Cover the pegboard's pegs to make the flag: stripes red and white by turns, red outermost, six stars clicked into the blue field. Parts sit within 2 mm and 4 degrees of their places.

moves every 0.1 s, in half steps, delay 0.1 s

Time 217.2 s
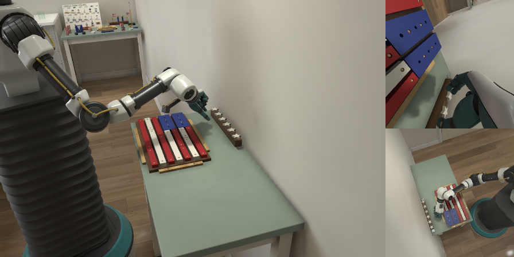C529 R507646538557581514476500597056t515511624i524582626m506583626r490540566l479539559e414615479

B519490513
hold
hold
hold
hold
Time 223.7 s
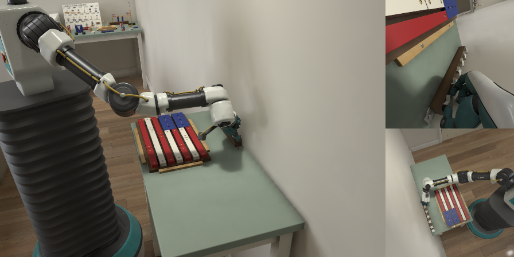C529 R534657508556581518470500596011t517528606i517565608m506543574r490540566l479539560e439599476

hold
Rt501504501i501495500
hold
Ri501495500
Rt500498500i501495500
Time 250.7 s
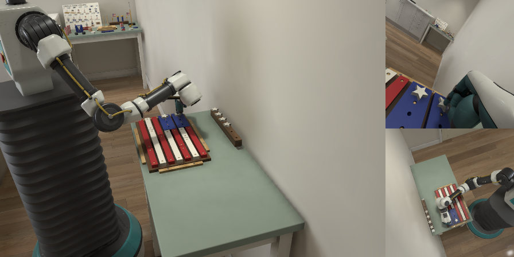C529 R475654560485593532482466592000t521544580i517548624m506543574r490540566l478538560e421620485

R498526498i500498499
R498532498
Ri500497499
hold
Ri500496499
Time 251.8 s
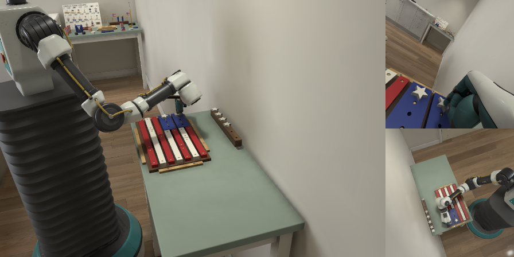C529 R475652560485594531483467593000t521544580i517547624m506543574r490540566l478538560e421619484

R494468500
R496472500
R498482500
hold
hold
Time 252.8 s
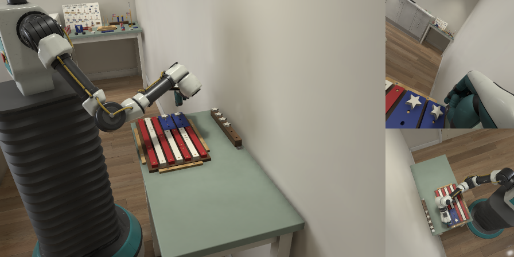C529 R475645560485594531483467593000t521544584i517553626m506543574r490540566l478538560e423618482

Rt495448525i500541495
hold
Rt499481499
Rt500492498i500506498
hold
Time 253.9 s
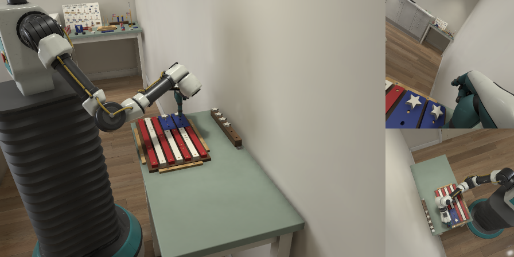C529 R475645560485594531483467593070t515488623i515603624m506543574r490540566l478539560e423618482

R527496484497502486500t500517498i500488501
R531496482497502484500t500512494i500492499
R534498477497502482500t500511488i500492490
R538496477497500482500t501510485i500490485
R540496477497500482500t501512488i501490483
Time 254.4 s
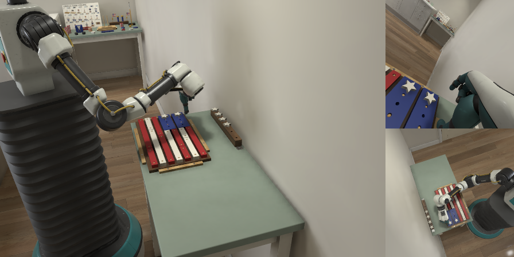C529 R482645556495596529480471594045t515507620i515589625m506543574r490540566l478539560e425615480

R540496477494502480500t501513493i501491490
R538498477494502480500i501490496
R538496477497500482500t500504499i501490499
R540496477497500482500t501505500i501495500
R540496477497502482500i501495500
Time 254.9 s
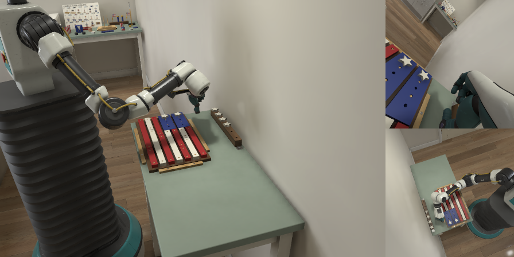C529 R495645549513596525476478595017t517524606i517570608m506543574r490540566l478539560e428612479

R538498477497502482500t499497500i500498499r500500499
R538498477495502482500t500499500i500497500r501500500
R540498475495502482500t500501500
R538496477497500482500
R538496477496500480500t500501499i500498499
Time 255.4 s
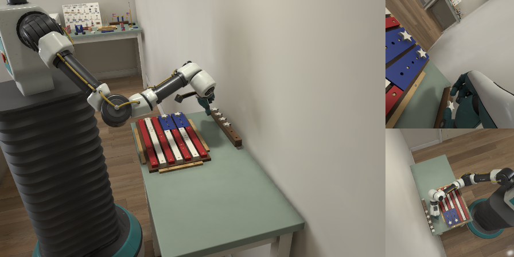C529 R507645542529593521475486596014t517526607i517566608m506543574r490540566l478539560e430610478

R540496477496502480500t500503498i501496498m500500498r499500498l501500498
R538498477497502482500t500501500i500500499m500500501r499500500l501500500
R538500475495502482500i500501501
R538506477495500482500r500500501l500500501
R535512479497500482500
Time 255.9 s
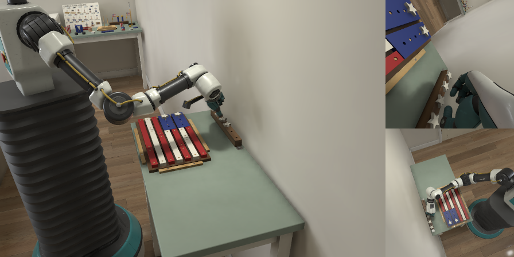C529 R519645536544588518474493596010t517529606i518565607m506543574r490540566l479539559e432608478

R525520484496502480500
R517524489497502482500
R508524493497500490500
R500518498
R498508502500500498500
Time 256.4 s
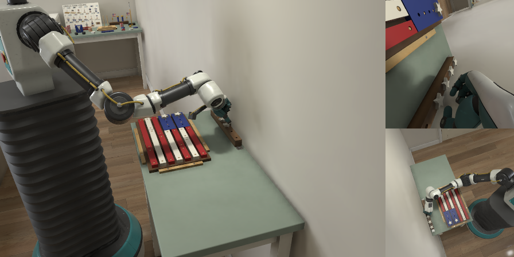C529 R527651532556581515474500596011t517528606i518566608m506543575r490540566l479539560e432609480

hold
hold
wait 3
R496494498
hold
R498494500
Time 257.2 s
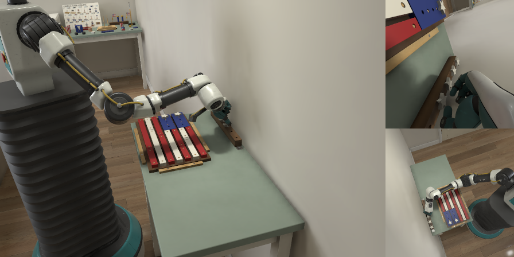C529 R527653532557581515474500596011t517528606i518566608m506543575r490540566l479539560e432609480

hold
hold
R494502502500510500500
R494508504502516498500
R494514504502512498500
R496514502
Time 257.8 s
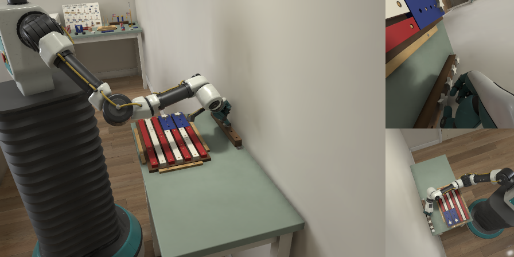C529 R527654532558581512480500598011t517528606i518566608m506543575r490540566l479539560e430611480

R498514502
R498508502
R498502500
hold
hold
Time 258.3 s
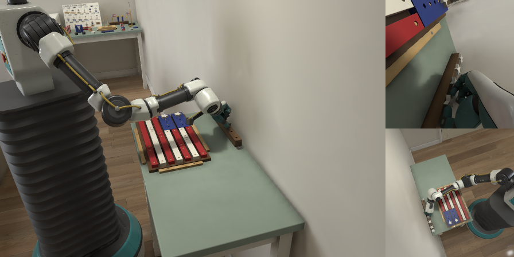C529 R527657532558580512482499598011t517528606i518566608m506543575r490540566l479539560e429612481

Rt500505500i500495500
hold
Ri500495500
Rt500498499i500499499
Rt501509495i502489494m500500498r500500499l500500499
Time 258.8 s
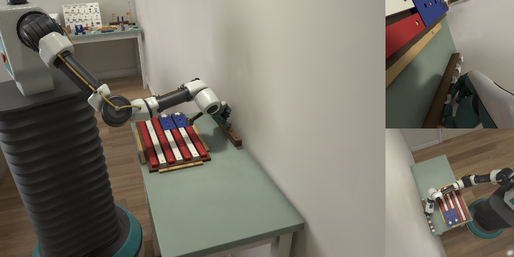C529 R527657532558580511482499598006t517531607i518563609m506543574r490540566l479539560e429612481

Rt503519489i505481487m500500497r500500497l500500497
Rt503521488i504480487m500500497l501500497
Rt502519490i504481489m500500497r500500497
Rt502519489m500500497r500500497l501501498
Rt502520489i504480488m500500497l501500498
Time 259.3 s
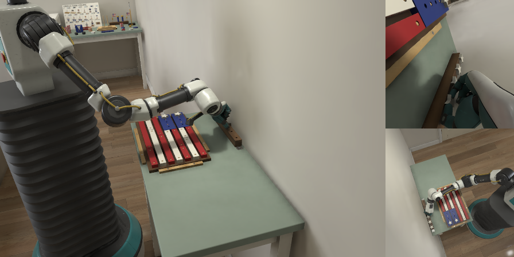C529 R527657532558580511482499598004t518533606i518561607m506543571r490540563l479539557e429612481

Ri504480487m500500497r500500497l500500498
R498494502m500500497r500500497l500500498
R498484502
R498474502t502518489i504481488m501500497r500501497l500501498
R496466502t501514492i503485491m501500497l500501498
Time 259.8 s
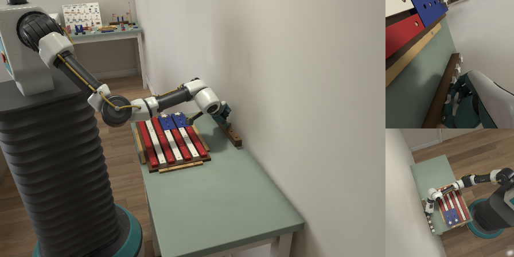C529 R527657532558581511482499598004t518533606i518561608m506543566r490540559l479540554e429612481

R496464502t501511494i503487493l500501498
R492462505t501514492i503485491m500501498r500501499
R482466505t501512494i502486493l500501499
R461474513500498502500i499487493m500502499r500501499
R440482523500494506500r499501499
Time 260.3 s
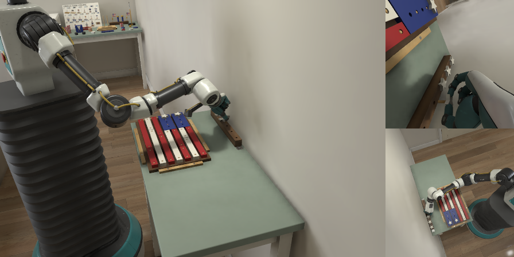C529 R526649533558580511482499598004t517533606i522561608m507544563r490541557l478541551e429610477

R420488530498492506500r499502499
R406494535498492506500t502513493i503486492
R401496538500494506500
R401496540500494506500t502516491i503484490
R401498540500492506500t502516492
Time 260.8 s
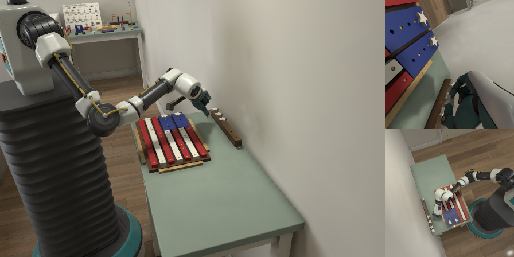C529 R504646540554583514476499597005t518533606i519561608m507545562r490543556l478542551e420614469

R405500539500492506500t501512494i501487493
R412504535498492506500
R428510530498494506500
R455522519500496504500t503512494
R477530510
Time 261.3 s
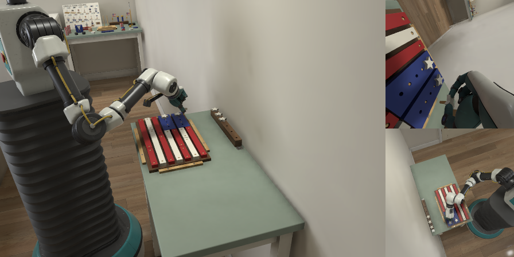C529 R480647549548586517470498595005t517533606i519561608m507545562r490543556l478542551e407622470

R490522505
hold
hold
hold
hold
hold
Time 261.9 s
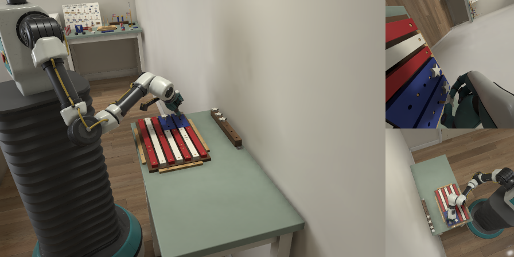C529 R477652551548586518469498595005t519533606i519561608m507545562r490543556l478542551e403624472

R500498502
hold
R500498502
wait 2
R500498502498498498500
R500500504496498498500
R500502504
R498502502
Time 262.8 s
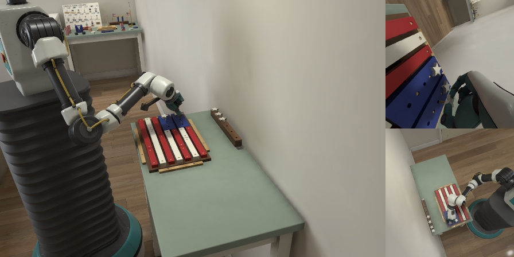C529 R477652551548586517468499595005t519533606i519561608m507545562r490543556l478542551e403625473

R498504500
R498506500
R498504500
hold
hold
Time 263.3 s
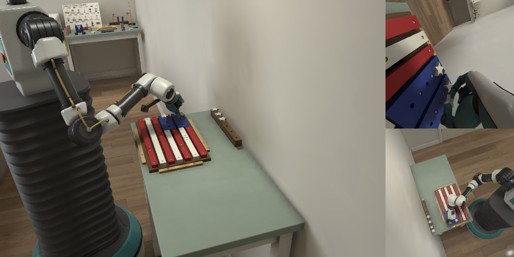C529 R477654551548586517468499595005t519533606i519561608m507545562r490543556l478542551e403625474

R500498502
R500500502
R498514502
R498524502
R498520502t501513494i502486492
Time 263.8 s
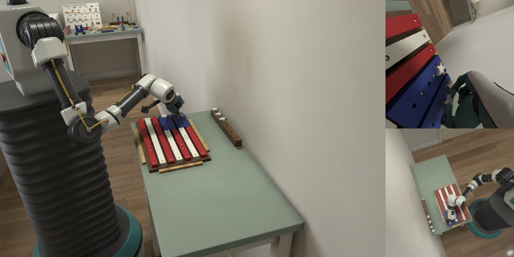C529 R477655551548586517468499595005t519533606i519561608m507545562r490543556l478542551e402626474

Rt501516492i503484490
Rt502519490i504481488
Rt502521488i505479486
Rt502522487
R500502504t502519490i504481488
R500498504t501514493i503485491
Rt501512495i503487493
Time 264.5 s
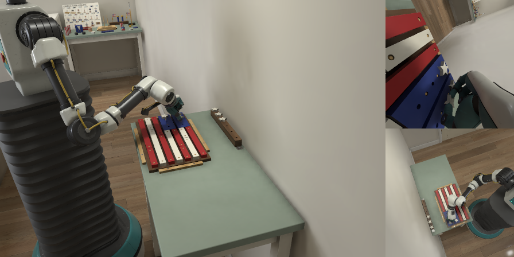C529 R477657551548586516468500595005t518533606i518561608m507545562r490543556l478542551e401626475

Rt500510496i501489494
Rt500508496i499490494
Rt501507497i500491495
R500498502i501492496
hold
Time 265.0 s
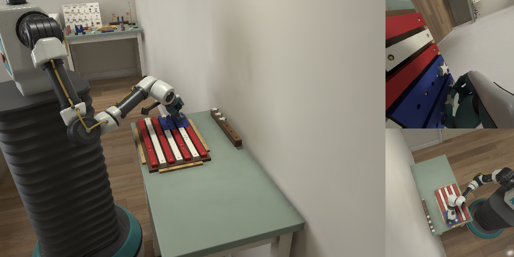C529 R477657551548586516468500595005t518532606i518561608m507545562r490543556l478542551e401626475

hold
hold
R500498502
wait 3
Rt500506497
Rt500503499i501496499
Rt500499500i500500501
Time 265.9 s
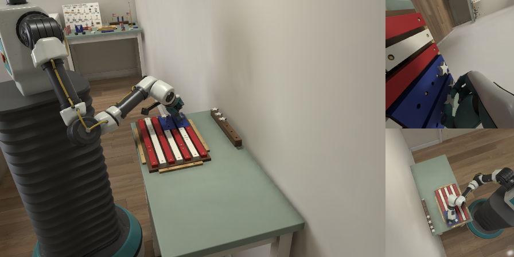C529 R477657551548586517468499595006t518532606i518561608m507545562r490543556l478542551e401626474

Rt500497500i500502500
Rt500496501i499504499
hold
Rt500499500
Ri500501500m500499505r500498504l500498504
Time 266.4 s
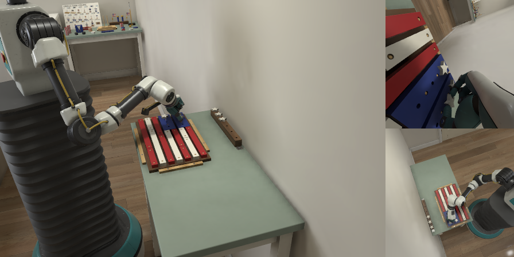C529 R477657551548586517468499595012t518528607i518565608m507545562r490543556l478542551e402626474

Rm500498507r500499504l500499503
R498488502m499499508r500498507l501498506
R498476504t499500500m499500506r500500504l501500503
R514470501500500498500m499500505r500500504l500500503
R534472495500502496500r500500502l500500502
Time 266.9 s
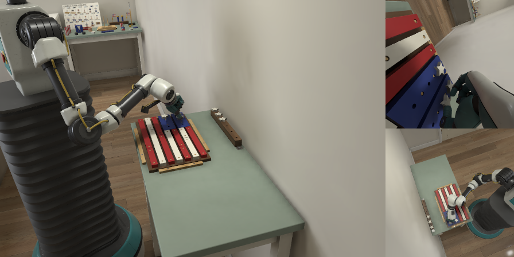C529 R478654551548586517468499595011t518529606i518565608m506544571r490541562l478540557e402626474

R558482492500504496500m500500502r500500502
R577492490502504494500
R587496487502504494500r500500501l501500501
R589496487502504496500r500499501
R589496487502504494500
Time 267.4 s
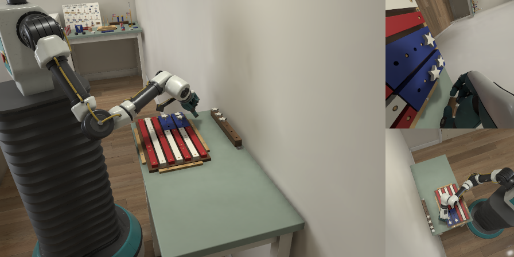C529 R497651548552584516471500596011t517529606i518566608m506543574r490541565l478540559e413621476

R587498487500504494500r500499501l500499501
R581498488500504494500
R569496491502504494500
R554500492
R538504493
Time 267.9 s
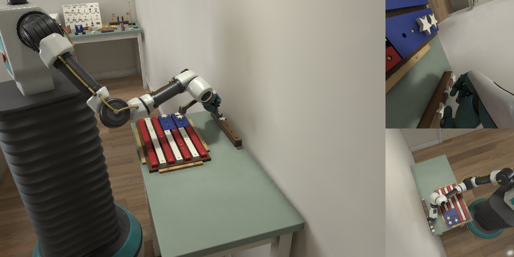C529 R519652545556581515475500597011t517528606i518566608m506543574r490540566l478539560e426616485

R520504496
hold
R498496500
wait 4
R496496500
hold
hold
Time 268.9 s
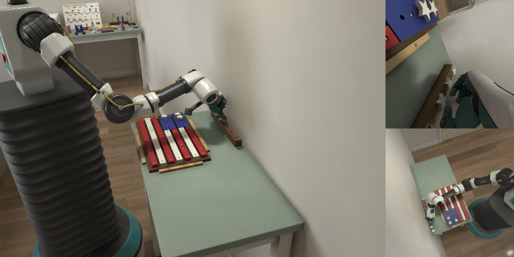C529 R523653544557581515475500597011t517528606i518566608m506543574r490540566l478539560e430614488

hold
R496502498
R496508498502500498500
R496514500
R496514500
R496512500
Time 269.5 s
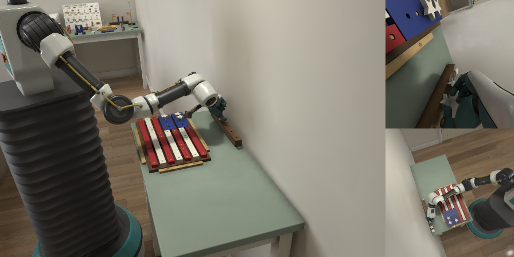C529 R523655544557580515475499597011t517528606i518566608m506543574r490540566l478539560e429614488

R498510500
hold
hold
hold
Rt500505500i500495500
hold
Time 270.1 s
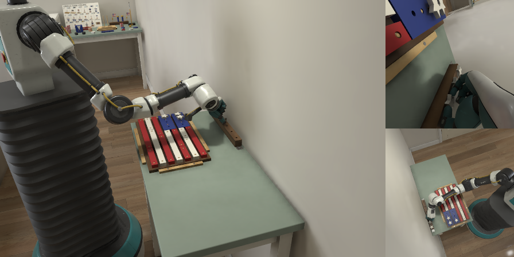C529 R523658544557580515475499597011t517529606i518566608m506543574r490540566l478539560e429615489

hold
R496496500t500498500i500499500
Rt501509495i502490495m500500499r500500499l501501499
Rt503519489i504481488m500500497r500500497l501500497
Rt503523487i505479486
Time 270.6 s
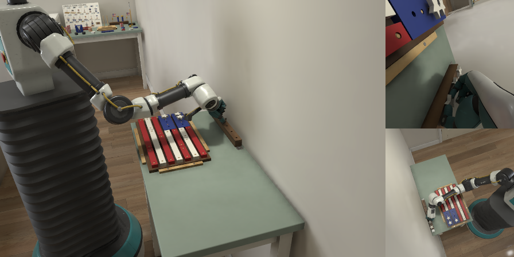C529 R523658544557580515475499597005t517532606i518561607m506543573r490540566l479539559e429615489

Ri504480487m500500497r500500497l501500497
Rt502519490i504482489m500500497r500500497l501501497
Ri504481489m500500497
Rt502519489m500500497r500500497l500500498
Rt502520488i504480488m500500497r500501497l500500498
Ri504480487m500500497l500500498
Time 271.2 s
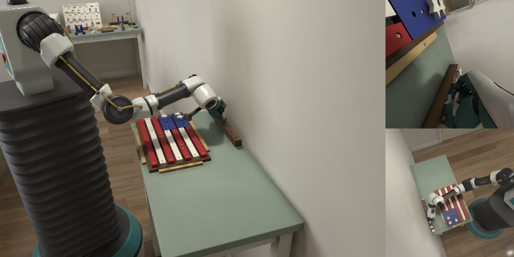C529 R523658544557580515475499597004t518533606i518561608m506544568r490540561l479540555e429615489

R498490502t502521487i504479486m500500497r500501497l500501498
R498480502r500501498
R498470502i504478485m500501498l500501499
R496464500t503522485i504477484r500501499l500501499
R494464500m500501499r500501499
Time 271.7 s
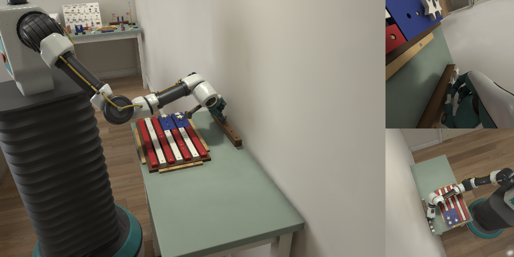C529 R523655544557581515475499597004t517534606i519561608m506544564r490541557l478541552e429614488

R490466501t503523485
R474468502r499501499
R452474504498500502500t503522486i505478485r499501499
R428484503498498504500t503517490i504481489m500501499l500501499
R410492505500496506500t502515491i503483490r500501499
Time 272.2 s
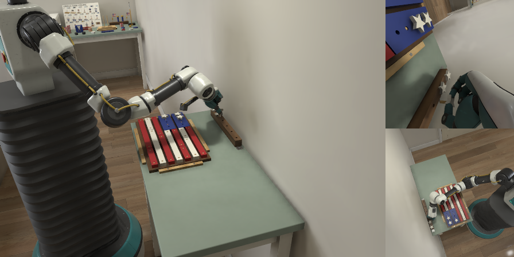C529 R518647544557581515475500597004t517534606i518561608m506545563r490542556l478542551e427615482

R402496505500496506500t502513493i503486492
R398498506500496506500t502516491i503484490
R398496506t502519489i502481488
R400496508500498504500t503521487i503479486
R400498508498496506500t503523486i504478485r500500501
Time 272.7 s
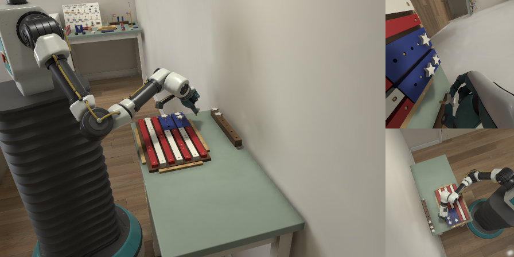C529 R492646545553583516472499596005t518533606i519561608m506546562r490543555l478542550e414617468

R400498508498496506500t504525483i505476482
R408502507498496506500t504526483i506475482
R418510506500496506500
R442518504500498506500
R466528505
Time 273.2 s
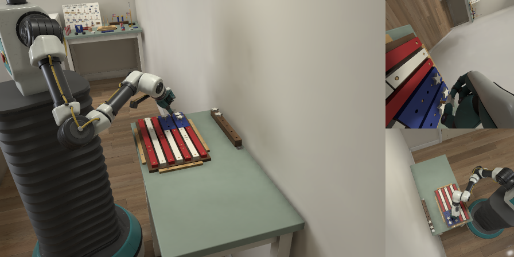C529 R467647546549586517469498595005t518533606i518561608m506546562r490543556l478543550e399620460

R486526503
R496512502
hold
hold
hold
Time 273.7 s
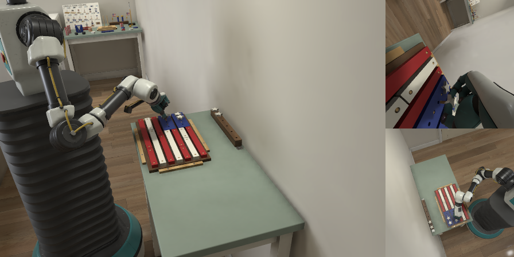C529 R462652546547586518469497595005t518534606i518561608m506546562r490543556l478543550e394622461

hold
R500498504
hold
hold
R500498502
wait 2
R500500504498496498500
